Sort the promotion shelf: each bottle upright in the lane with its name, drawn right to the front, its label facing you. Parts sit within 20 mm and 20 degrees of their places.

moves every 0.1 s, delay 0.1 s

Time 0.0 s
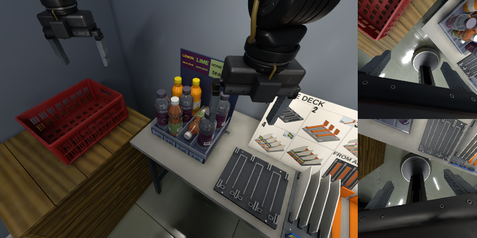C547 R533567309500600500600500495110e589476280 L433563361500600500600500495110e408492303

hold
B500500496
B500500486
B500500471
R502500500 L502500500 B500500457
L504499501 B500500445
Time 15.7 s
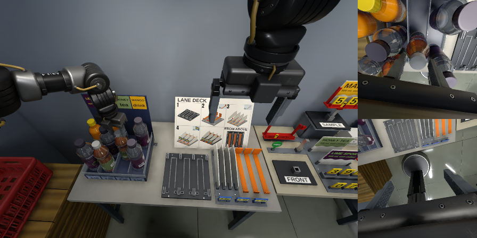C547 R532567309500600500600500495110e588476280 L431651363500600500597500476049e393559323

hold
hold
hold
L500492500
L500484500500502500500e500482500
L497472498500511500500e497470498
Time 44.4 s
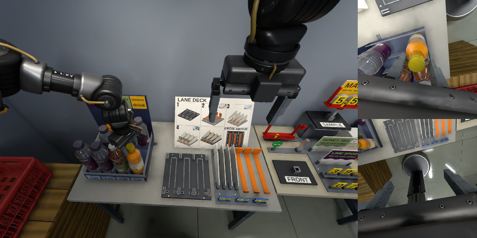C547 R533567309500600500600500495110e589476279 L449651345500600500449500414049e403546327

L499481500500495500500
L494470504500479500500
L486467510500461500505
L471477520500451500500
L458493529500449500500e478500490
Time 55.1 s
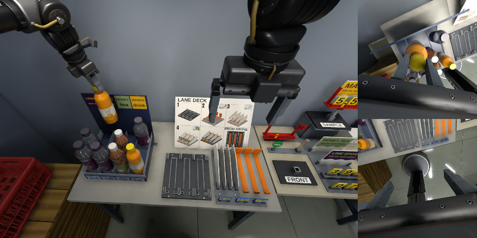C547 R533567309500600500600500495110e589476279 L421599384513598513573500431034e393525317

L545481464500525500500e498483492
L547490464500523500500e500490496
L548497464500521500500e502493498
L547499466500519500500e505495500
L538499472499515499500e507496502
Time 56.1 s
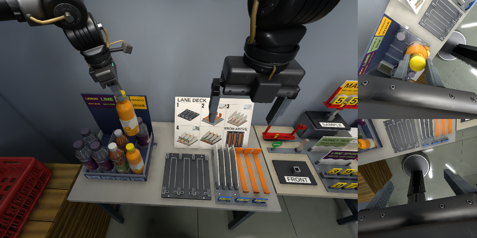C547 R532567309500600500600500495110e588476279 L450595362517598505531500405034e395519315

hold
L502502499
L502511499
L501525499500499499500
L500539500
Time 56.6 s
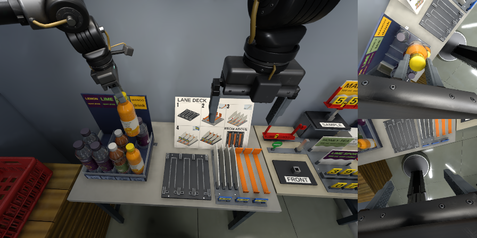C547 R532567309500600500600500495110e588476280 L450600363517598506532500405034e394522317

L500549500
L500554500e500530510
L501555499e503530510
L501554498e505532510
L501551498e505533509
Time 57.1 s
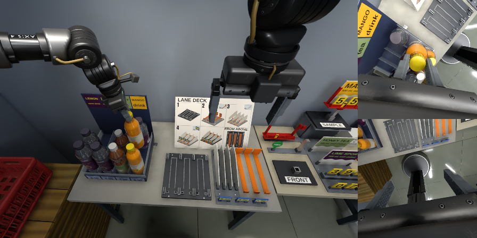C547 R533567309500600500600500495110e589476279 L451627363518598506532500405034e394538321

L500547499e504530507
L500542499e506526506
L499537499
L500530499
L500520499
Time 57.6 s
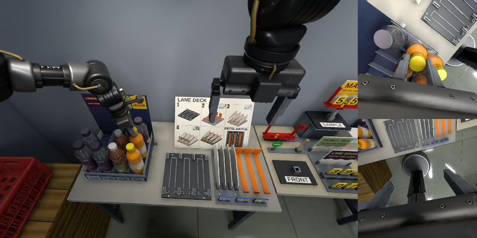C547 R533567309500600500600500495110e589476279 L451648363518598506532500405034e396551324

L501512499500500500516
hold
hold
hold
hold
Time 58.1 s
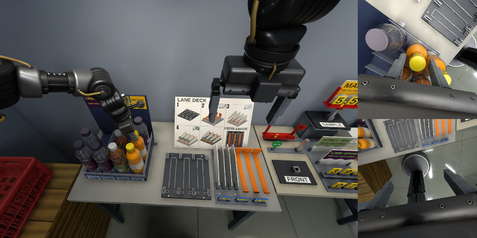C547 R532567309500600500600500495110e588476280 L451651363518598506532500405050e396553325

hold
hold
hold
hold
hold
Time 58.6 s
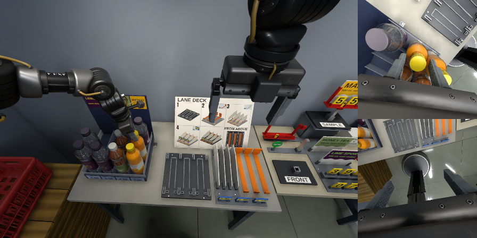C547 R532567309500600500600500495110e588476279 L451651363518598506532500405050e396553325

L500492500
L500483500500498501500
L500472502499484503500
L499469505497468505505e510481503
L500477516496458506500e522486508
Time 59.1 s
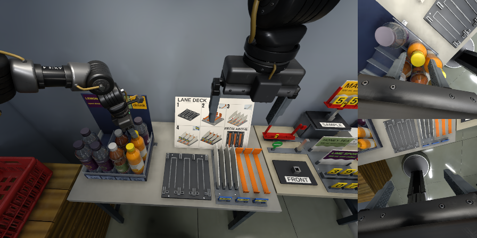C547 R533567309500600500600500495110e589476279 L451642364513599507551500414050e397548325

L501491529495456507500
L502503539494456506500
L501508542493457504500
L500508534495466502500
L500506522497477502500
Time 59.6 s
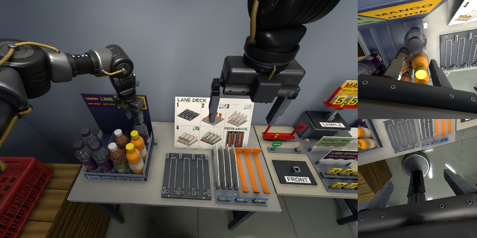C547 R532567309500600500600500495110e588476279 L450642380501600501595499468055e417552331

L500502510499488501500
hold
hold
hold
hold
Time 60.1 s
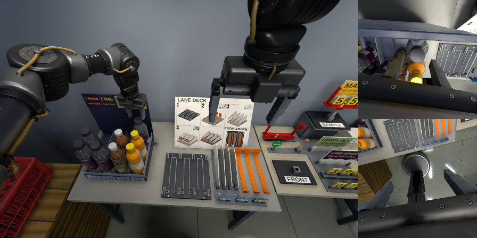C547 R532567309500600500600500495110e588476280 L451642383500600500598500478055e422553333

hold
hold
L500500500
hold
hold
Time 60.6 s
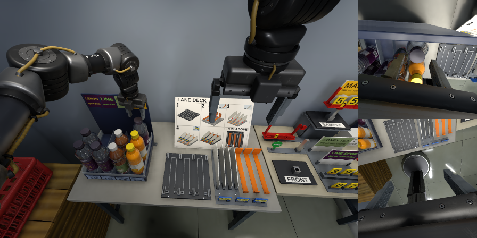C547 R532567309500600500600500495110e588476279 L451642383500600500598500478055e422553332

L500500501
hold
hold
L500505499
L500510499
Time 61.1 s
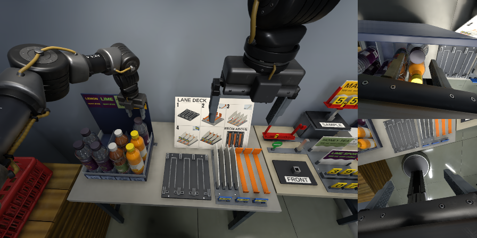C547 R532567309500600500600500495110e588476279 L451643383500600500598500478055e423554332

L500515499
L500517500
L500516500
L500512501
L500507500
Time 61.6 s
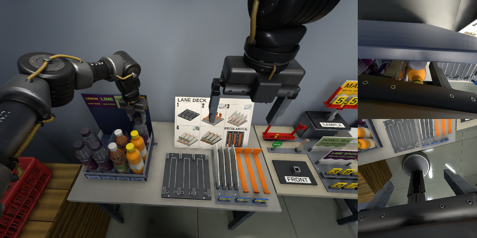C547 R532567309500600500600500495110e588476279 L451650383500600500598500478055e424559332

L500503499
hold
L500500500499500500473
hold
L500500500
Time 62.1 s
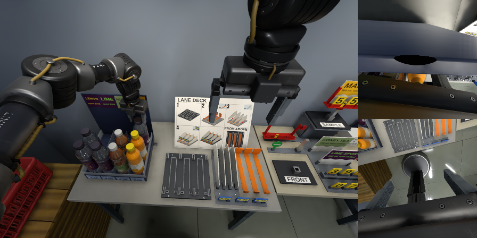C547 R532567309500600500600500495110e588476279 L451651383500600500598500478045e425560333

hold
hold
hold
L499498500501500500493
L500490500500499500504
L500479500500497500500
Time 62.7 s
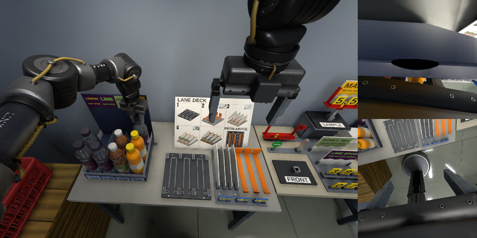C547 R532567309500600500600500495110e588476279 L451651383500600500598500478033e424559332

L501461500500495500500e496471499
L500446499501493500500e494460498
Re501500501 L501437499501492500500e497451496
L501436499501492500500e499451494
L500438499500492500500e502453491
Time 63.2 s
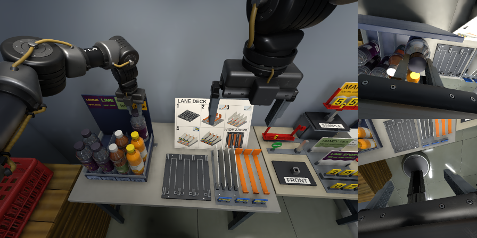C547 R533568309500600500600500495110e589477280 L451630383500600500599500488033e423542331

L499436500500492500500e504454490
L494438497500491500500e501455488
L486442493501490501500e493457485
L472451486501489501500e475462481
L460466480501489500500e461469479
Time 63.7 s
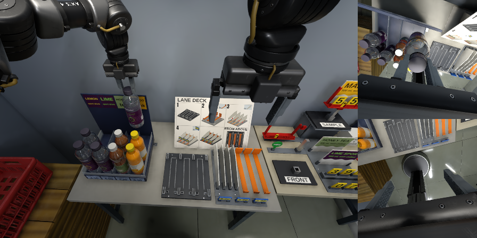C547 R532567309500600500600500495110e588476279 L447600381500600500600500504033e420519324

L449483475500490500500e449480477
L445496473500491499500e446490478
L446505473499492500500e447500478
L450506476500493500500e452502478
L462504480500494500500
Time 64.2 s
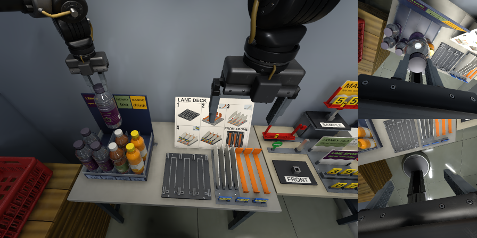C547 R533567309500600500600500495110e589476280 L425595371500600500598500519033e399515315

L475501486500496500500
L488499492
hold
hold
hold
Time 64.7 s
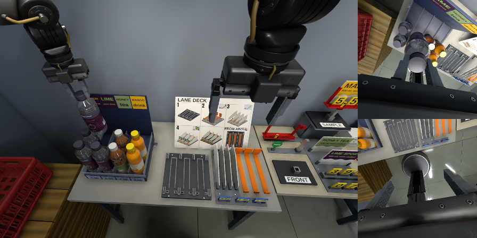C547 R533567309500600500600500495110e589476280 L413597364500600500597500525033e388516310

hold
hold
hold
L500497498
L501497498
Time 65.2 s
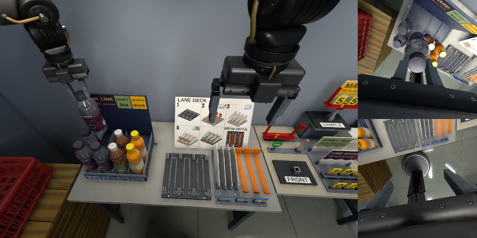C547 R533567309500600500600500495110e589476279 L413597364500600500597500525033e388516310

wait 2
L500498499
hold
L500502499
L501509499
L501522499
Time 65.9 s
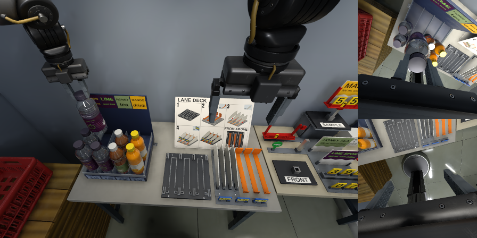C547 R533567309500600500600500495110e589476279 L413598364500600500597500525033e387517310

L500536499
L500547499e495526509
L500551500e497529510
L500553499e496536510
L501552499
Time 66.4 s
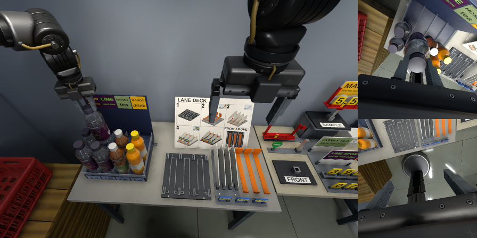C547 R533567309500600500600500495110e589476279 L413617364500600500597500525033e385527313

L501550499e496541508
L501545499
L500540498
L500535499
L501529499
